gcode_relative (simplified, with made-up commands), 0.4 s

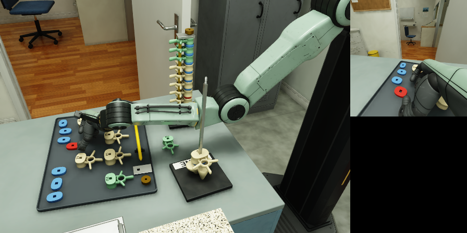R 842 -183 34, 57 -7 -82, -12 -99 0, 29, tips 21 23 129, 22 90 130, 8 52 90, -14 48 80. Base. Camera 766 610 686, -26 -75 -60, -95 32 0

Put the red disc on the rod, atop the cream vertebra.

G91 G1 X7.9 Y-0.8 Z-3.1 A0.2 B0.4 C-1.8 S26.6
M100 (thumb) 1.3 3.5 -0.1
M100 (index) -0.3 -2.9 0.4
